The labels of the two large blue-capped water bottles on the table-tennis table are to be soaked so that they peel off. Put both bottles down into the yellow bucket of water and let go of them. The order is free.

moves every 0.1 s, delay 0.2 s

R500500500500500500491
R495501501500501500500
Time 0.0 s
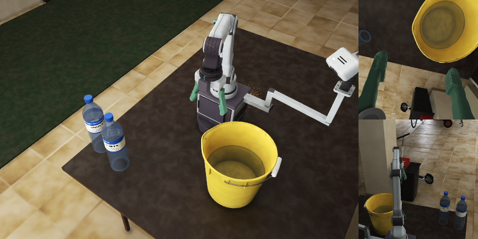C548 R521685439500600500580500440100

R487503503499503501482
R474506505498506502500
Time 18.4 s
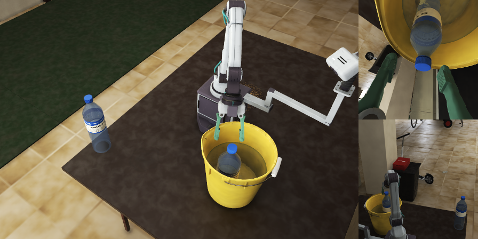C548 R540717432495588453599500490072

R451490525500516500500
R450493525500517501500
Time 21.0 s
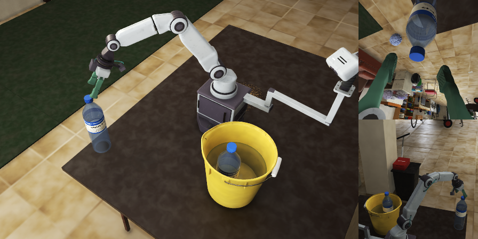C548 R411715493452587487526500403072

hold
hold
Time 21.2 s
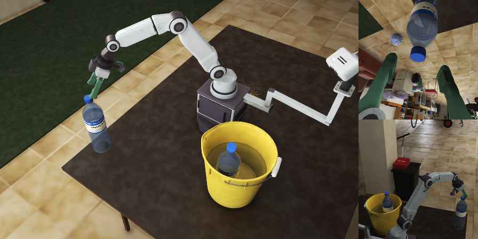C548 R411715493452587487526500403072

R497508499
R493515498
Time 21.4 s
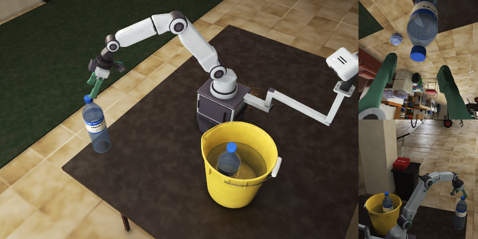C548 R411715493452587487526500403072

R490520497
R489521497500500500493
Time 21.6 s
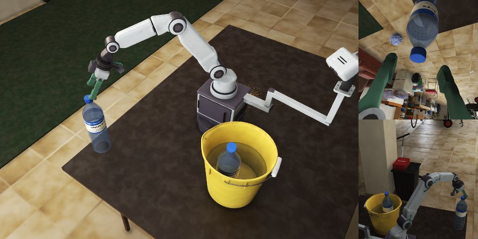C548 R410717492452587487526500403072

R490519498
R491515498500500500491
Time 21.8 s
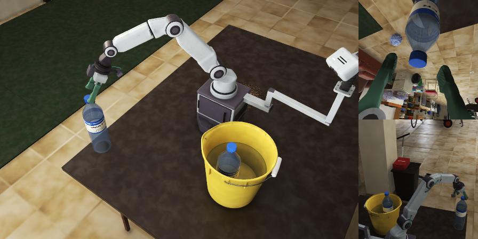C548 R407721492452587487526500403071

R493511499
R496508499
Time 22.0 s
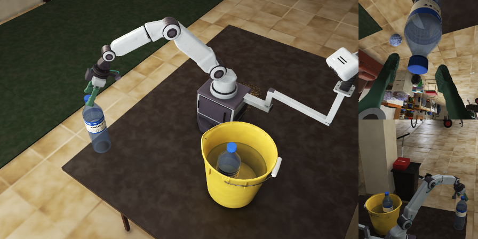C548 R405725491452587487526500403061

R498504499
hold
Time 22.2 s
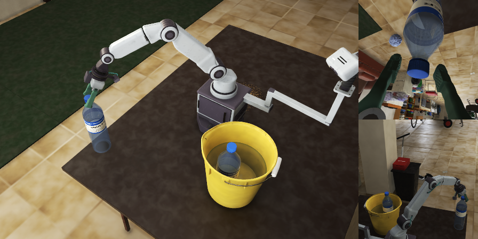C548 R404727491452587487526500403058

R500500500
R500500500500500500460
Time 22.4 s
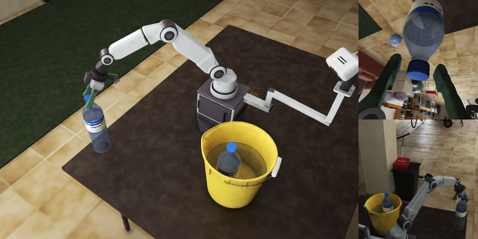C548 R404728491452587487526500403058

R500500500500500500460
R500500500500500500460
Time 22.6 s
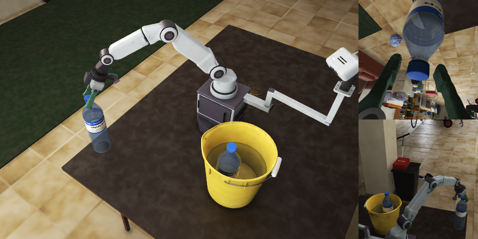C548 R404728491452587487526500403058

R500500500500500500472
hold
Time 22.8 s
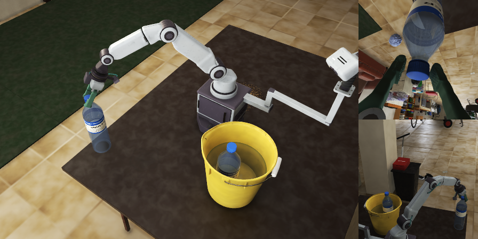C548 R404728491452587487526500403034

R501500500
hold
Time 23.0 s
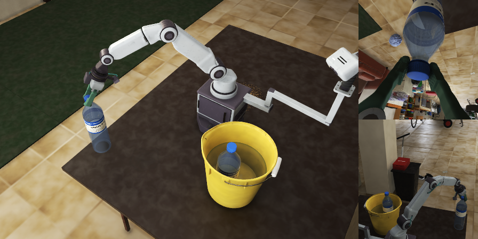C548 R404728491452587487526500403030

hold
R500492500
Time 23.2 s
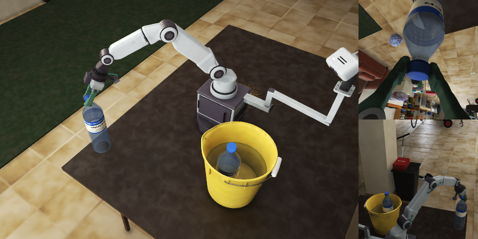C548 R404728491452587487526500403030

R500483500
R500467499
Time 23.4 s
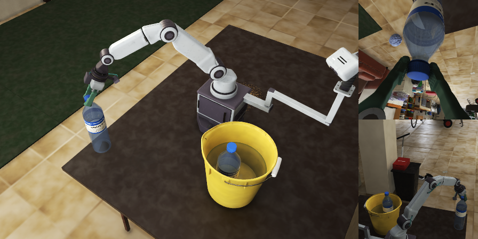C548 R404728491452587487526500403030

R502454499
R508442498
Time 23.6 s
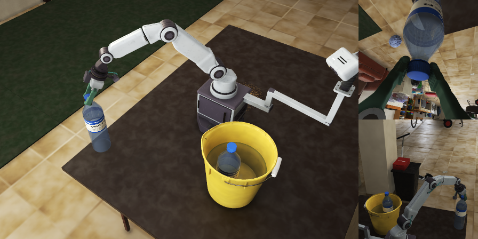C548 R404725491453587488526500403030

R515440496500499501500
R521442493499497501500
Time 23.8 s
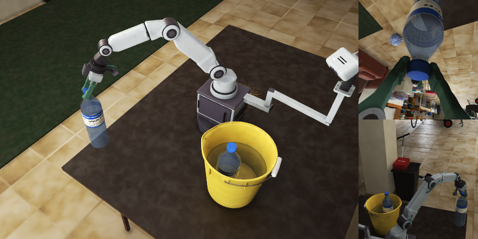C548 R405715491453587488526500403030

R526448492499496500500
R532451490500496501500
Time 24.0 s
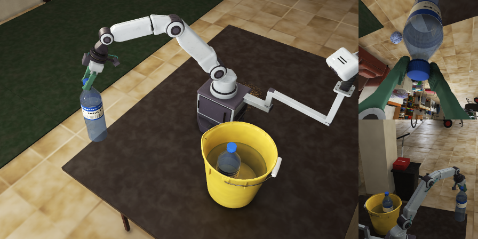C548 R409703490452587487527500404030

R537455489500496501500
R541460488500495500500
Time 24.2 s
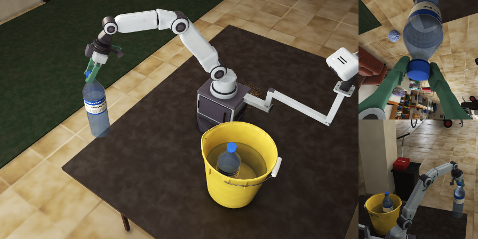C548 R415693488453587485530500404030

R544463487499494500500
R546467487500493500500
